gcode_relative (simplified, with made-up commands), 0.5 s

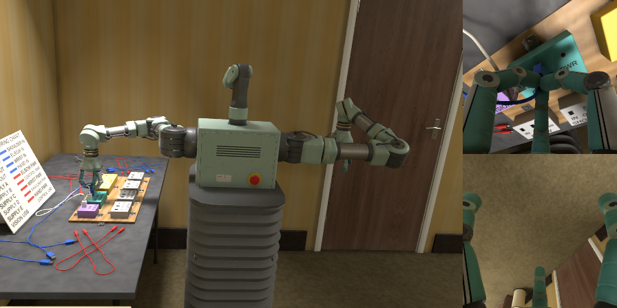R 231 -475 273, 0 0 -100, 100 0 0, 142, tips 0 -82 147, 71 41 147, -71 41 147. L 328 581 85, 0 1 -100, 100 -3 0, 1, tips 0 8 131, 9 -2 134, -8 -2 134. Base. Camera -1246 154 719, 96 -11 -27, -9 -99 7

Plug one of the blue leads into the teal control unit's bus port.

T1 G91 G1 X0.0 Y-0.4 Z-0.2
T2 G91 G1 X-0.4 Y-0.7 Z-12.4 A0.0 B0.0 C0.0 S0.0
T2 M100 (thumb) 0.0 -1.0 0.1
